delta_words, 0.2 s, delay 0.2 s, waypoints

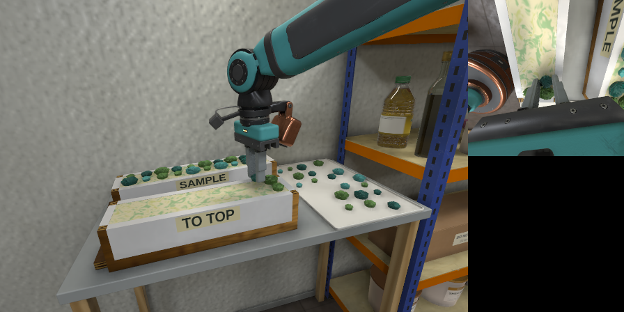R 40 215 485, 1 100 0, -47 1 88, 25. Camera 334, -2 33 94, 100 5 0

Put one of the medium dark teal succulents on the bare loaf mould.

R down 14 ccw 1 open 8
